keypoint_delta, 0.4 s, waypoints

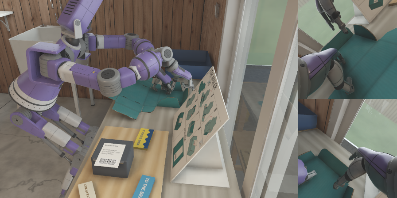R 172 563 1173, 0 100 7, 100 -1 3, 62, tips 29 -2 126, 15 105 124, 6 45 79, -11 43 74. L 75 644 1288, -9 99 4, -89 -10 44, 30, tips 16 -16 107, 16 -78 107, 6 -44 74, -10 -40 66. Base. Camera 646, 0 47 88, 100 -1 0

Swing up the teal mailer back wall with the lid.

R495498497505500500496500500t486499499i500494501m500498495r501497492 L502514501489496507497501503t499500500i498490505m500500499r500500500 B500500500
